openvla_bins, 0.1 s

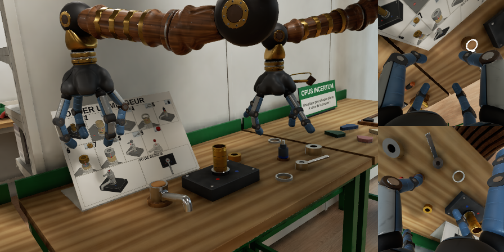R 279 0 1073, 7 97 24, -87 18 -45, 115, tips 0 -73 179, 146 0 158, 0 61 179, -146 0 158. L -239 24 841, 7 97 24, 72 -22 66, 112, tips 0 72 179, 60 0 179, 0 -60 179, -60 0 179. Base. Camera 427, -7 -97 -24

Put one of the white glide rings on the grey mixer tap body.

130 145 119 128 131 128 124 128 132 128 128 128 128 128 124 128 128 128 128 128 128 128 128 128 128 120 128 125 128 125 128 128 128 131 128 131 128 128 128 128 128
